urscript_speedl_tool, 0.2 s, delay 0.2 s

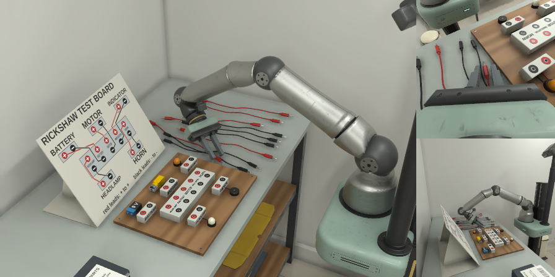R 9 1025 1411, 47 59 -66, -82 0 -57, 24. Camera 1048, -1 56 83, 100 2 0

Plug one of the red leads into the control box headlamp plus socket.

speedl(in_tool([0.000, -0.001, 0.002, 0.00, 0.00, 0.00]), a=5)
rq_move(200)
